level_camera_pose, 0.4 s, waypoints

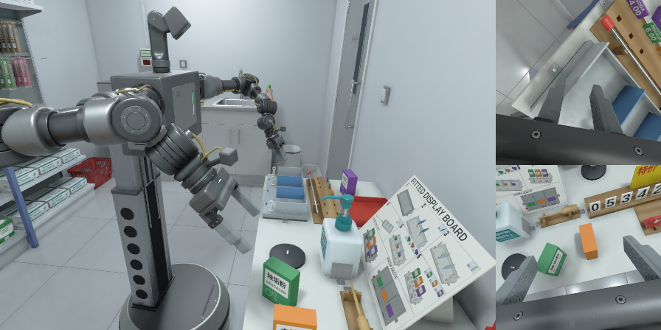R 6 316 453, 69 72 -12, -17 0 -99, 110. L 191 512 1347, 45 88 -13, 35 -31 -88, 32. Base. Camera 607, 0 38 93, 100 -1 0
R501579363569572488483500401110 L548628587545588487535469412032 B500500500

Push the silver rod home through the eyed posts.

R502579363 L567627589544587481569453445032
